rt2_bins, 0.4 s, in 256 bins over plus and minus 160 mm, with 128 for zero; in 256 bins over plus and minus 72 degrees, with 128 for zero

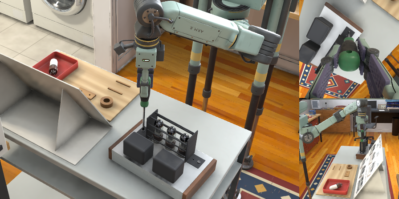R 727 -75 225, 1 0 -100, -91 -42 -1, 31. Base. Camera 1631 356 1037, -69 -32 -65, -45 89 4

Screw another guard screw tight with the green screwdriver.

0 127 128 128 128 128 44 214 128 128 128
